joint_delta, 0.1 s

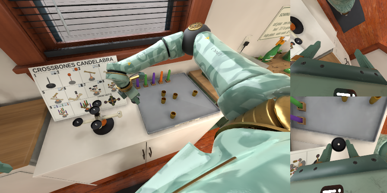R joints 107 35 -114 103 -129 103 -56, 488 -225 117, 2 -30 -95, -100 -5 0, 45. L joints 102 62 -75 136 147 -126 146, 352 240 263, 0 0 -100, -45 89 0, 110. Torso joints 279. Base. Head -37 48. Camera 154 -47 552, 54 -40 -74, -60 -80 0

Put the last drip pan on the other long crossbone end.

R488416516468519514551494 L499500500500499501499500 B500500500 E500500
